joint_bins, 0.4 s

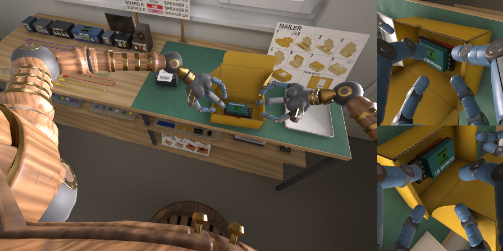R joints 67 61 -92 101 98 -59 -8, 683 -178 886, 18 74 -64, 79 28 54, 77, tips 0 -50 178, 50 0 178, 2 47 178, -49 0 179. L joints 50 78 -109 105 105 -37 -1, 645 26 870, 5 -72 -70, -74 44 -51, 57, tips 0 37 177, 39 0 178, 0 -40 179, -37 2 178. Torso joints 308. Base. Camera 98 17 1538, 50 14 -85, 26 -97 0

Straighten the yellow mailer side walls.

127 128 129 128 127 129 129 108 128 128 128 128 128 128 127 129 128 128 128 128 128 128 128 128 128 128 128 115 128 128 128 128 128 128 128 128 128 126 127 129 128 128 128 128
